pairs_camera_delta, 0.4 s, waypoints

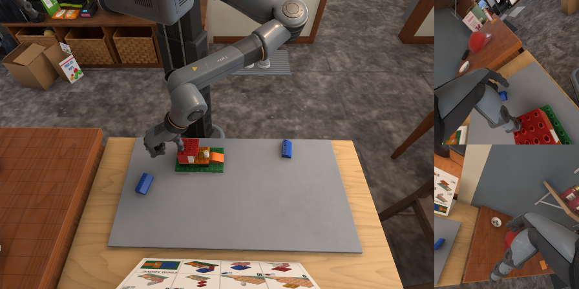R -419 -237 505, 2 58 81, -45 73 -51, 96, tips 17 -13 122, 29 106 123, 6 107 125, -18 107 121. L -161 17 779, 6 60 80, 99 -12 2, 55, tips 17 3 123, 28 -92 125, 6 -44 75, -13 -40 67. Base. Camera 743, -2 -58 -81

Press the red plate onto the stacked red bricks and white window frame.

R: position x=+3 y=+6 z=-2 rotation rx=+0.3 ry=-0.1 rz=+0.1 thumb thumb_x=+0 thumb_y=+0 thumb_z=+0 | L: position x=+7 y=+5 z=+9 rotation rx=+0.8 ry=-1.9 rz=+1.6 grip=-7 thumb thumb_x=+0 thumb_y=-8 thumb_z=+2 index index_x=+0 index_y=+0 index_z=+0 middle middle_x=+0 middle_y=+0 middle_z=+0 ring ring_x=+0 ring_y=+0 ring_z=+0
